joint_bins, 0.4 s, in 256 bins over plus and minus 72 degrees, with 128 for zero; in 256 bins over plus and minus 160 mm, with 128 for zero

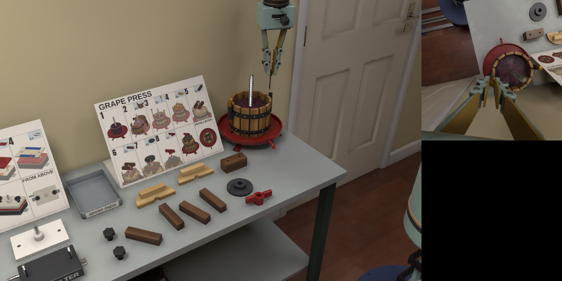R joints -13 34 110 1 36 33, 730 169 1038, 1 1 -100, 35 94 2, 13. Torso joints 187. Base. Camera -413 1122 1680, 72 -43 -55, -52 -85 -2

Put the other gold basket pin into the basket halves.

129 130 128 128 127 127 1 128 128 128 128
